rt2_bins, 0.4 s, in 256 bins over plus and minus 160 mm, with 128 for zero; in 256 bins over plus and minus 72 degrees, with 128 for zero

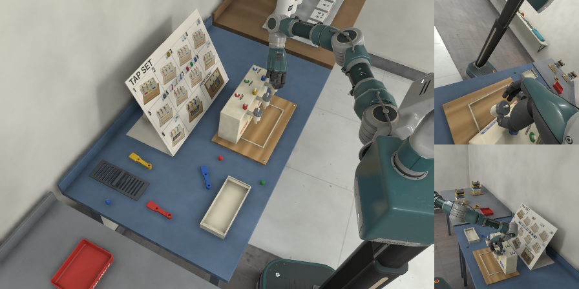R 286 -629 986, 1 0 -100, -19 98 0, 38, tips 15 20 124, 24 73 125, 6 74 125, -10 40 66, -21 39 59. Base. Camera 469 510 2042, 1 -60 -80, -99 -11 7

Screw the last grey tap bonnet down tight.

0 128 127 129 128 128 171 182 128 132 128 128 125 128 128 124 128 128 128 128 128 128 128 128 128 128
